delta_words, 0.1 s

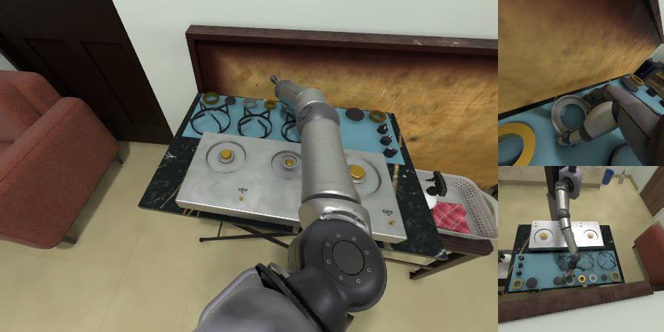R 186 559 706, -14 91 38, 95 0 33, 50, tips 13 -3 105, 12 82 106, 5 37 59, -8 34 52. Base. Head -40 55. Camera 1294, 0 82 57, 100 0 0

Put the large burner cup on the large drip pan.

R right 0 close 15t501519501i501481502m500500496r500500498 B500500500 E501500
